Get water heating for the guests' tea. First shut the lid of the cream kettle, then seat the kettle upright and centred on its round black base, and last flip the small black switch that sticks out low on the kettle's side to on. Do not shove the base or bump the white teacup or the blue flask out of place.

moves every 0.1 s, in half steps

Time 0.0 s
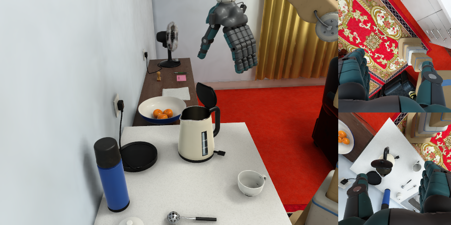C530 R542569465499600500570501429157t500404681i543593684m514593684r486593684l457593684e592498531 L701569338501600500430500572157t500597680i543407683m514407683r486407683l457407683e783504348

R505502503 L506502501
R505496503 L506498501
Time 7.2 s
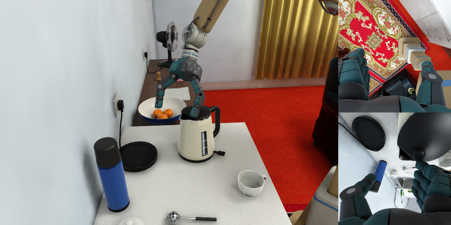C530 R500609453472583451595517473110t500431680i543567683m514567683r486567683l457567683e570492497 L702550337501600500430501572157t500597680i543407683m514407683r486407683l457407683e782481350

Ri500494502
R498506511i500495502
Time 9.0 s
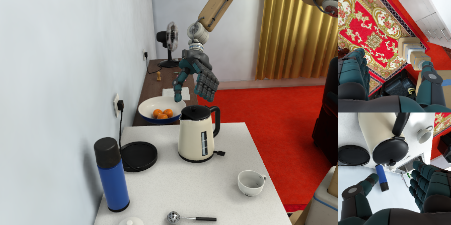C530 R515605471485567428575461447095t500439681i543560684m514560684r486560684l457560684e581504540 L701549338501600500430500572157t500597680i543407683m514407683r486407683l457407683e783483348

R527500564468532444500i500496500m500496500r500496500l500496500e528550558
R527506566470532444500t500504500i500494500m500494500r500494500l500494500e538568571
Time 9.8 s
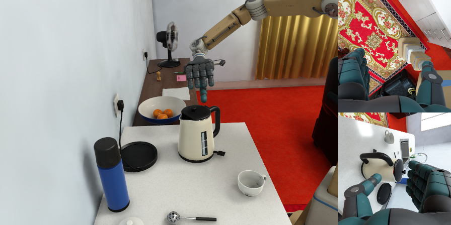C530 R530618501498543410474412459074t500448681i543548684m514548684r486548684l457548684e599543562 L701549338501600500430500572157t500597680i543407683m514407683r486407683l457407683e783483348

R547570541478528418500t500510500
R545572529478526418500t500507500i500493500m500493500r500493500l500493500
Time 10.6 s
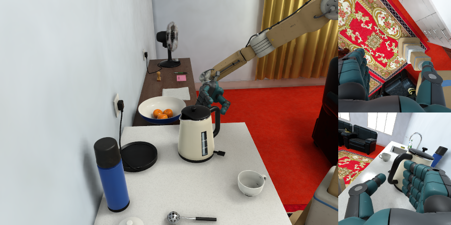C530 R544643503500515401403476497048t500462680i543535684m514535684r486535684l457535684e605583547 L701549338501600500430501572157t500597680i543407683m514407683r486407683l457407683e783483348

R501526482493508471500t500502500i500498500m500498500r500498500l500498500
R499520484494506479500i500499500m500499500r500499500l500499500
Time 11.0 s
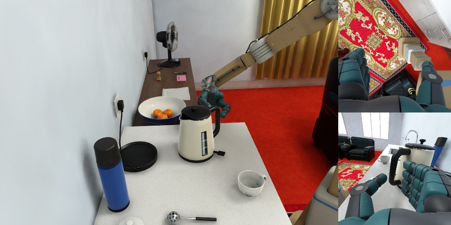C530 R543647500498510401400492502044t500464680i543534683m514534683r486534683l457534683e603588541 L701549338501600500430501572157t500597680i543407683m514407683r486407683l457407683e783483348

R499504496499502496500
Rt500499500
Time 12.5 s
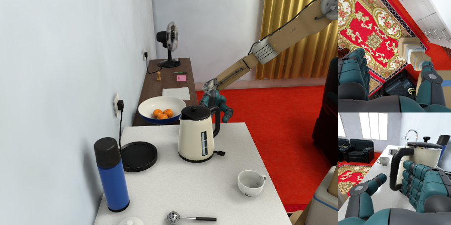C530 R544648492497509401400494503045t500463681i543534683m514534683r486534683l457534683e608590543 L701549338501600500430501572157t500597680i543407683m514407683r486407683l457407683e783483348

R515506467
R513506471
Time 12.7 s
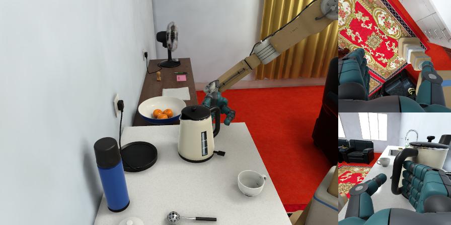C530 R546649488496509400400494503045t500463681i543534683m514534683r486534683l457534683e610590544 L701549338501600500430501572157t500597680i543407683m514407683r486407683l457407683e783483348

R514506473
R514506475
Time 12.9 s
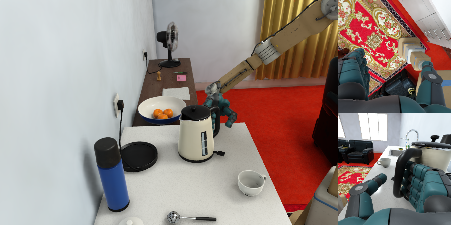C530 R547649484496509400400494504045t500463681i543534683m514534683r486534683l457534683e612591545 L701549338501600500430501572157t500597680i543407683m514407683r486407683l457407683e783483349

R514504475t500503500i500497500m500497500r500497500l500497500
R510504484498502502500t500509500i500492500m500492500r500492500l500492500
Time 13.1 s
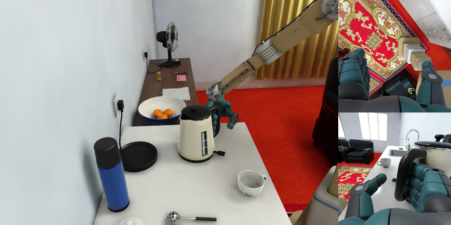C530 R548649481496509400400494504045t500463681i543534683m514534683r486534683l457534683e613591545 L701549338501600500430501572157t500597680i543407683m514407683r486407683l457407683e783483349

R501504494497502507500t500503499i500499500m500499500r500499500l500499500
R496504499495502507500t500511497i500496499m500496499r500496499l500496499
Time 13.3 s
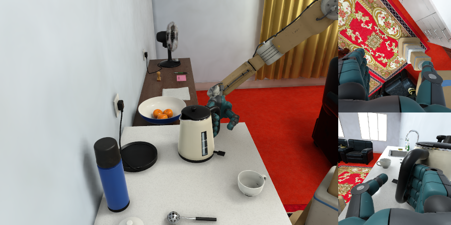C530 R548650480495508400400492505037t500467680i543530683m514530683r486530683l457530683e614592545 L701549338501600500430501572157t500597680i543407683m514407683r486407683l457407683e783483349

R494502499493504507500t500520493i500492498m500492498r500492498l500492498
R494502501493504509500t500526490i500488497m500488497r500488497l500488497
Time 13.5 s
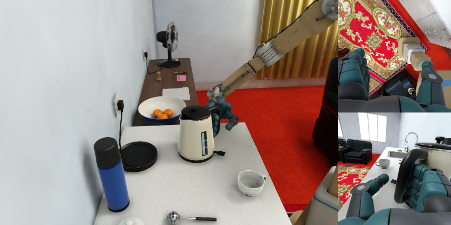C530 R547650480493505400401489506029t500473678i543528683m514528683r486528683l457528683e613593543 L701549338501600500430501572157t500597680i543407683m514407683r486407683l457407683e783483349

R494500501494502511500t500522492i500490498m500490498r500490498l500490498
R498496500492502513500t500516494i500491498m500491498r500491498l500491498
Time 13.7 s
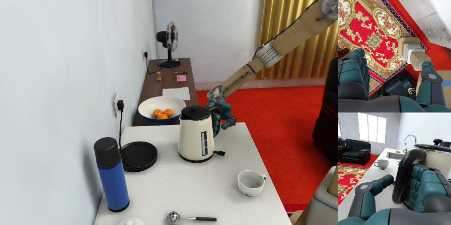C530 R546650480492502400401485507008t500487673i543521681m514521681r486521681l457521681e612594541 L701549338501600500430501572157t500597680i543407683m514407683r486407683l457407683e783483349

R505490503490502514500t500507499i500494499m500494499r500494499l500494499
R507484505490500514500t500482509i500504503m500504503r500504503l500504503
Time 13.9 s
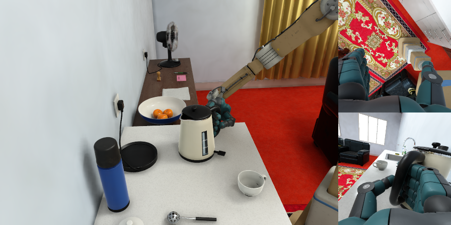C530 R546649480492499400402481509000t500493671i543517681m514517681r486517681l457517681e612595540 L701549338501600500430501572157t500597680i543407683m514407683r486407683l457407683e783483349

R507478503492500513500t500480509i500507504m500506503r500506503l500506503
R502468500i500509504l500508503
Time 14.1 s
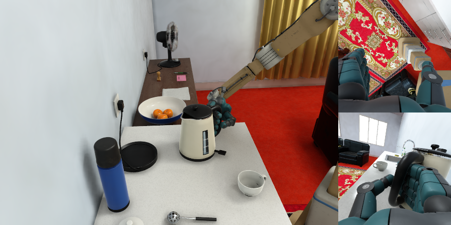C530 R547649481492497400403479509005t500488675i543518682m514518682r486518682l457518682e613595541 L701549338501600500430501572157t500597680i543407683m514407683r486407683l457407683e783483348

R502464498i500508503l500507502
R504476497i500507502
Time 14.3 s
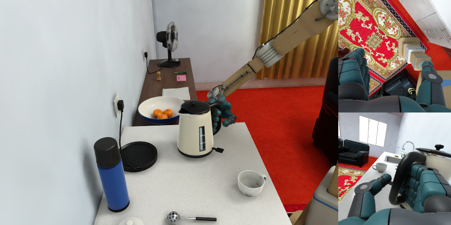C530 R546645481492496400403479509020t500476680i543522683m514522683r486522683l457522683e614593543 L701549338501600500430501572157t500597680i543407683m514407683r486407683l457407683e783484348

Ri500506502l500505501
hold
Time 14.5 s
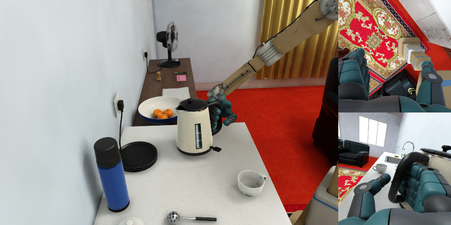C530 R547644480492497400402480509023t500475680i543523684m514523684r486523684l457523684e614593544 L701549338501600500430501572157t500597680i543407683m514407683r486407683l457407683e783484348

hold
hold
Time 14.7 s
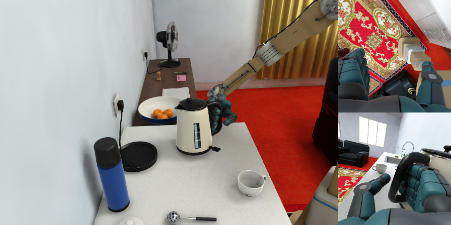C530 R546644480491496400402480509024t500474680i543524684m514524684r486524684l457524684e614593544 L701549338501600500430501572157t500597680i543407683m514407683r486407683l457407683e783484348

hold
hold
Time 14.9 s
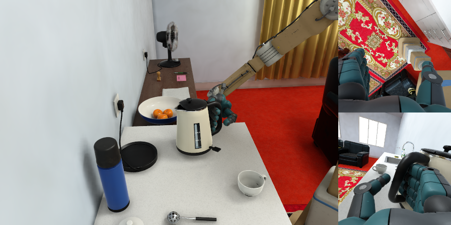C530 R546644480492496400402480509024t500474680i543524684m514524684r486524684l457524684e614593544 L701549338501600500430501572157t500597680i543407683m514407683r486407683l457407683e783484348

hold
R499490496500500512500
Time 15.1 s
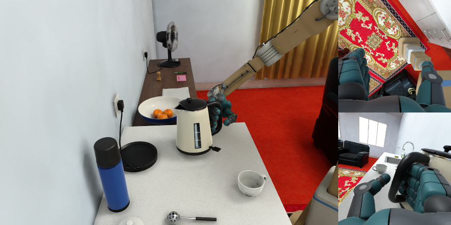C530 R546644480492496400402480509024t500474680i543524684m514524684r486524684l457524684e614593544 L701549338501600500430501572157t500597680i543407683m514407683r486407683l457407683e783484348

R491484493502502512500i500504501
R476476488504504512500
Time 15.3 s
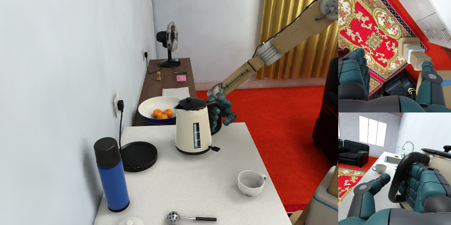C530 R546643480491497400403480509024t500474680i543524684m514524684r486524684l457524684e614592545 L701549338501600500430501572157t500597680i543407683m514407683r486407683l457407683e783484348

R462472482504508513500
R449470472504514513500
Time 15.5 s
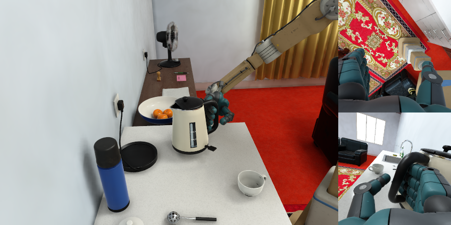C530 R541640478488500401403479511024t500474680i543524684m514524684r486524684l457523684e613590546 L701549338501600500430501572157t500597680i543407683m514407683r486407683l457407683e783483348

R438472468504518512500l500503500
R433478465500520512500
